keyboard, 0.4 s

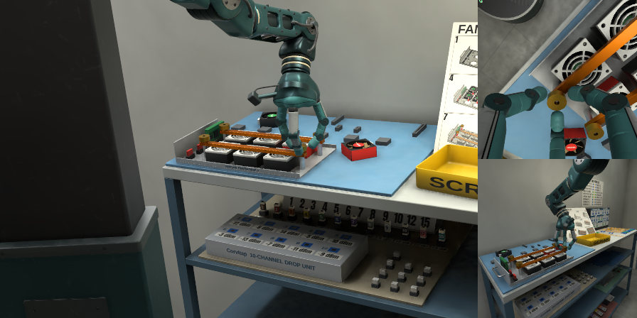R 81 494 1385, 1 100 3, 29 -3 96, 32, tips 0 -24 153, 21 12 153, -21 12 152. Base. Camera 1444, -4 35 94, 99 11 0

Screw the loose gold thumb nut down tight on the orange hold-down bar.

> s1 k1 q43 j1 x1
